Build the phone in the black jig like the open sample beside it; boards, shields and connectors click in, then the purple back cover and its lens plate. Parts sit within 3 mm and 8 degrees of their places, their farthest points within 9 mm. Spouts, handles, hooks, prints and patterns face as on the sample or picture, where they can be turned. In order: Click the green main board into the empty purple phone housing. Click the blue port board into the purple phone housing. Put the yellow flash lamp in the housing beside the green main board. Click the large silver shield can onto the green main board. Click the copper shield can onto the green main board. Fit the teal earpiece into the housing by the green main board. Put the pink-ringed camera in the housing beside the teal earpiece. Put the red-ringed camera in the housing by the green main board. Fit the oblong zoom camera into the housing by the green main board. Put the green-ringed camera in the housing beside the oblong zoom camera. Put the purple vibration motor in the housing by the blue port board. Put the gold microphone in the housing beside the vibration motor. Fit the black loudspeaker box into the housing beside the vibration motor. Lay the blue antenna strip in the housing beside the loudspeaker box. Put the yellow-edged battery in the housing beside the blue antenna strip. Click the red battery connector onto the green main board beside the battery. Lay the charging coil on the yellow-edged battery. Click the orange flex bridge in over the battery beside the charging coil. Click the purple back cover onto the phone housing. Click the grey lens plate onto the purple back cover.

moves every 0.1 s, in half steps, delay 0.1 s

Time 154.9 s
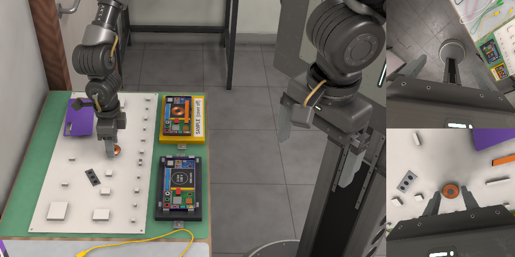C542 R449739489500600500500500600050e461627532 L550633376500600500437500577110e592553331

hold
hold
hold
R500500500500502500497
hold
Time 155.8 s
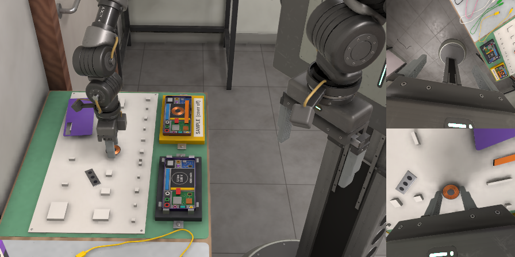C542 R450739489500600500501500600044e460627532 L550633376500600500436500577110e592553331

hold
R501500502500500500497
hold
hold
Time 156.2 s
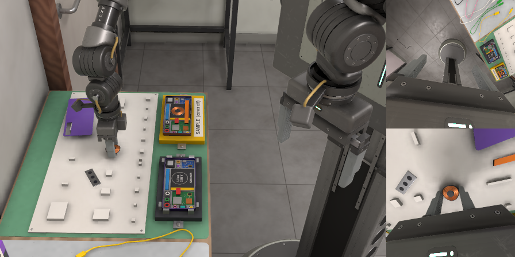C542 R450739489500600500501500600039e461627532 L550633376500600500436500577110e592553331

hold
hold
R499490498
R503480496
R512470492500510500500
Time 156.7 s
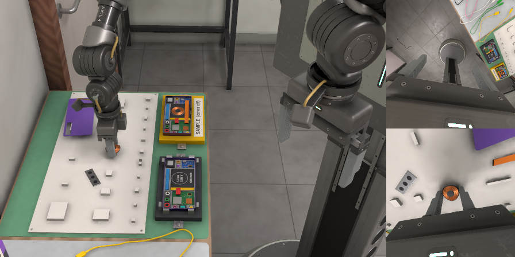C542 R450739489500600500501500600039e461627532 L550633376500600500436500577110e592553331

R528468484500526500500
R550468471500548500500e496488497
R572474456500568500500e492496484
R591482445500584500500e488510466
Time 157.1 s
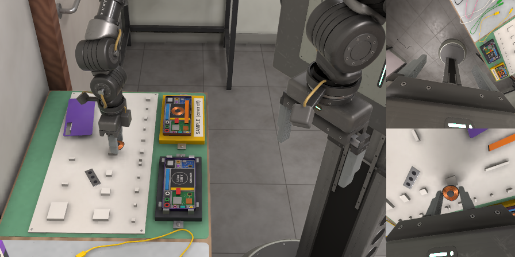C542 R455733486500600500518500598039e461624533 L550633376500600500437500577110e592553331

R599488438500594500500e485522447
R605496438500600500500e484530430
R602504439499600498500e487536418
R596512442499594498500
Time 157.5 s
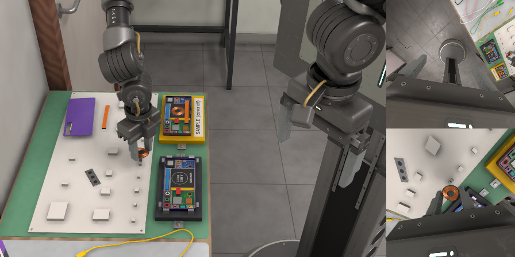C542 R474730474499600500572501569039e458628523 L550633376500600500436500577110e592553331

R587514446499586498500
R574514455500572500500
R555514467500556500500
R537510480500536500500
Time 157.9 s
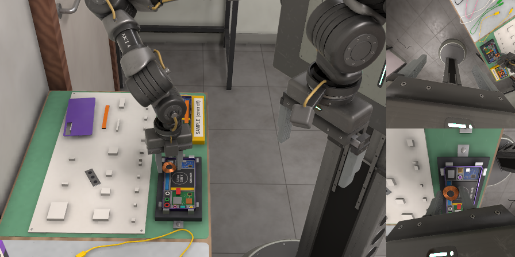C542 R492732463499600500599501517039e457636506 L550633376500600500437500577110e592553331

R519506489499518498500
hold
R502500499500502500500
hold
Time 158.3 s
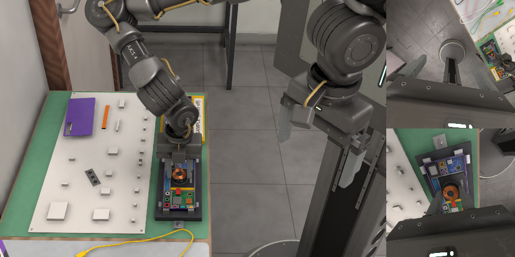C542 R497734460500600500600500500039e457640500 L550633376500600500437500577110e592553331

hold
hold
R500506500
R500510500502502499500
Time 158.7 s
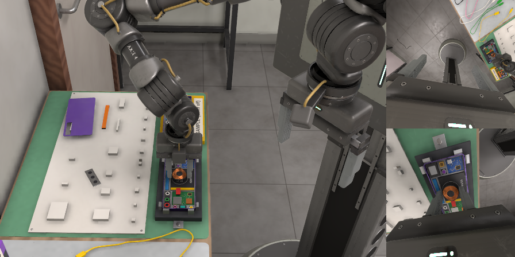C542 R497734460499600500600501500039e457640500 L550633376500600500437500577110e592553331

R501512502
R500510500
hold
R500502500500500500508
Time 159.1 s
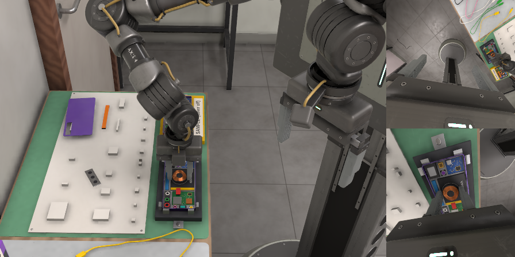C542 R497736460500600501600500499039e458641499 L550633376500600500436500577110e592553331

hold
hold
R500500500
hold
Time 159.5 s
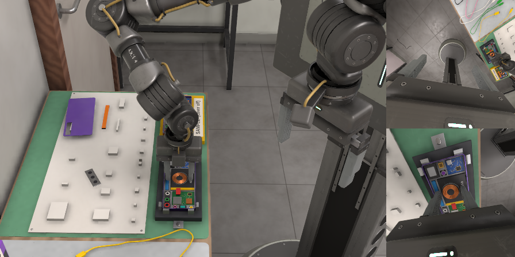C542 R497736460500600501600500499047e458641500 L550633376500600500436500577110e592553331

hold
R500492500
R499484503500500500497
R490480512
R477480527500500500497
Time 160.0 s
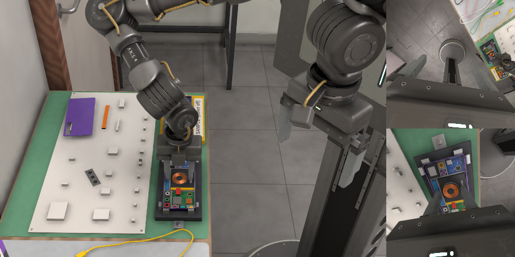C542 R497735460500600501600500499044e457640500 L550633376500600500436500577110e592553331

R457482550500498500500e497466575
R441486571500498500497e503458606
R425490588e514456629
R419494598500500500497e526458636
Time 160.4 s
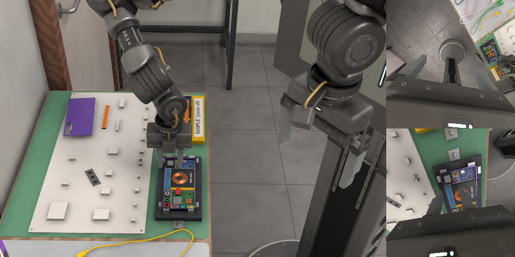C542 R489731469500600501600500500038e457634513 L550633376500600500437500577110e592553331

R414496602e536460629
R413498600498498501497e542460613
R411498601
R410500604500498500497
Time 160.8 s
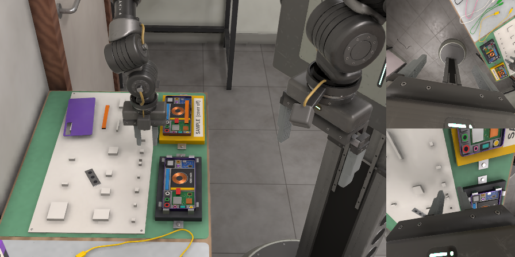C542 R472730489500600500600500500032e464626539 L550633376500600500437500577110e592553331

R414504602
R413506600500498500497
R419510593
R427514587501498502497
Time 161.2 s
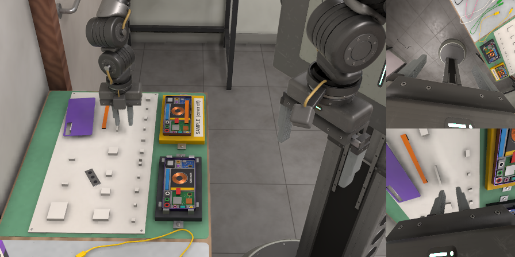C542 R454731510501600500600499501026e471621553 L550633376500600500436500577110e592553331

R439516572
R453514554501500502497
R470510535
R484504517
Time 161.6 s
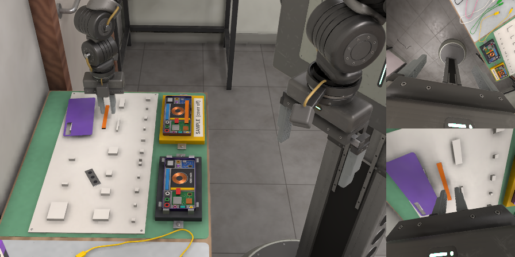C542 R441734525500600500600500502020e473621555 L550633376500600500437500577110e592553331

hold
hold
hold
R500500500
hold
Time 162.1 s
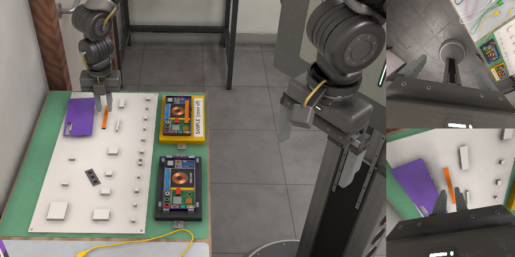C542 R439735527500600500600500502020e473621555 L550633376500600500437500577110e592553331

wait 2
R501506502
R501514502
R501520502
R500524500
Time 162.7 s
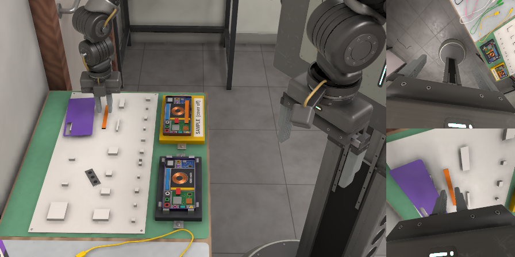C542 R439736527500600500600500502020e473622554 L550633376500600500437500577110e592553331

R498522501
R500516500e492504488
R500508500
R500504500
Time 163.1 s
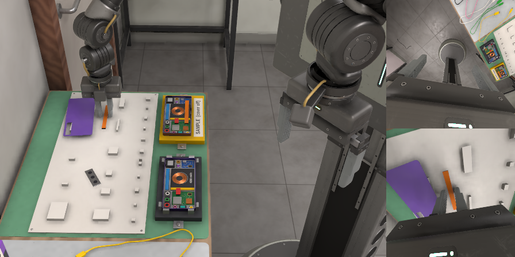C542 R439740527500600500600500502020e471624552 L550633376500600500436500577110e592553331

hold
hold
hold
R500500500500500500489
hold
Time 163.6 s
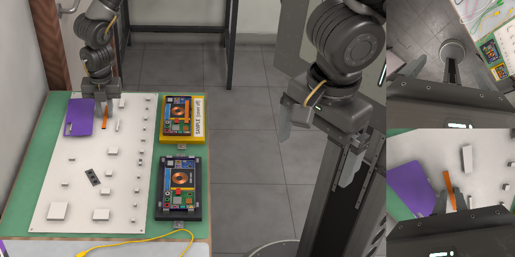C542 R439741528500600500600500502020e471624552 L550633376500600500437500577110e592553331

hold
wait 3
R500492500
R500484500
R500476500
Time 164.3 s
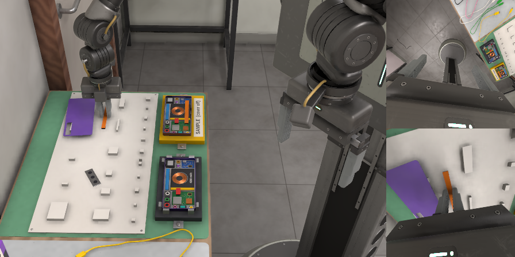C542 R439740528500600500600500502011e471624552 L550633376500600500437500577110e592553331

R504472498
R512468488
R524468473
R547470450
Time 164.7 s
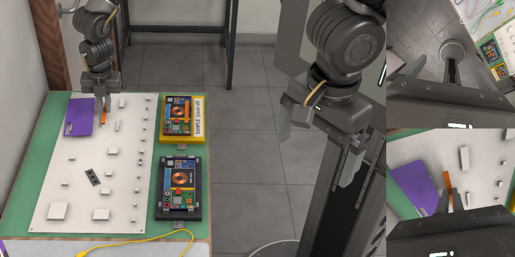C542 R440735527500600500600500502011e473621554 L550633376500600500436500577110e592553331

R568474429
R586480411
R597488402
R599494396499502498500e469516455
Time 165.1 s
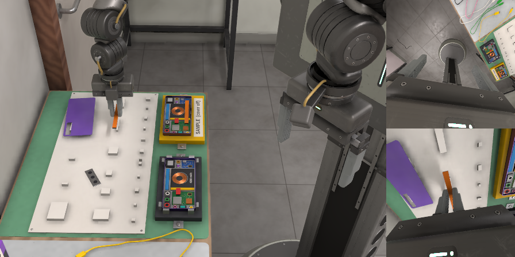C542 R452730514500600500600500502011e473620555 L550633376500600500437500577110e592553331

R598498399e460520437
R598498399e455526422
R598500399e454536402
R601504397e453544381
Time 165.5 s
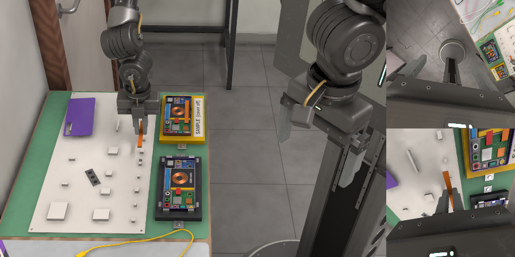C542 R472729493500600500600500501011e466624543 L550633376500600500436500577110e592553331

R598506399500502500500
R591510404
R586514411
R570514428499502498500
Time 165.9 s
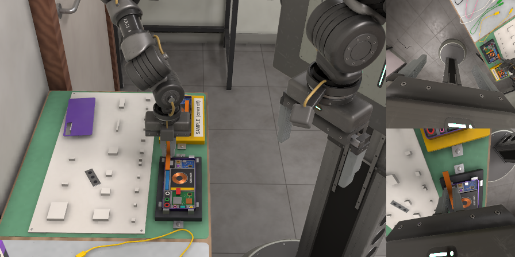C542 R491730473500600500600500501011e458634517 L550633376500600500436500577110e592553331

R553512445
R533508468
R519506484
R506502495
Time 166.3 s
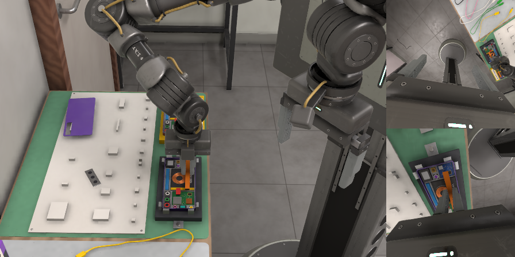C542 R503733461500600500600500500011e458641497 L550633376500600500436500577110e592553331

hold
hold
R500500500
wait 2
R500504500
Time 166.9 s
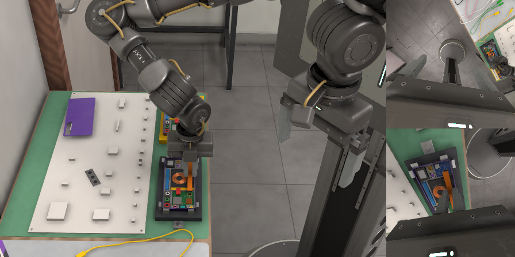C542 R504733461500600500600500500011e458642496 L550633376500600500437500577110e592553331

R500508500
R500510500
R500510500
hold
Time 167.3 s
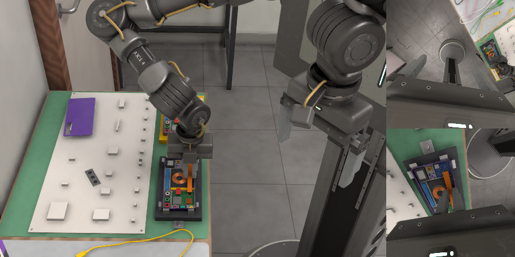C542 R504734461500600500600500500011e458643496 L550633376500600500436500577110e592553331

R500504500500500500505
hold
hold
hold
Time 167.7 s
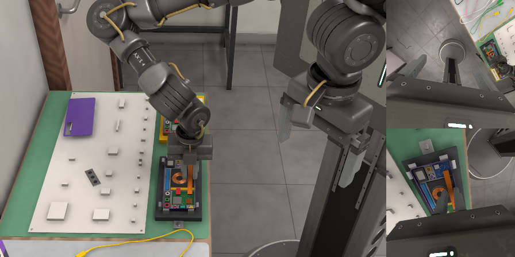C542 R504735461500600500600500500016e458643496 L550633376500600500436500577110e592553331

hold
R500496500
R502496499500500500484
R500496496
R500498491e499494485
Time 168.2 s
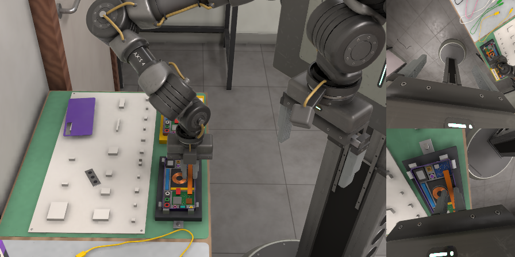C542 R504735461500600500600500500016e458643496 L550633376500600500436500577110e592553331

hold
hold
hold
hold
R500504500
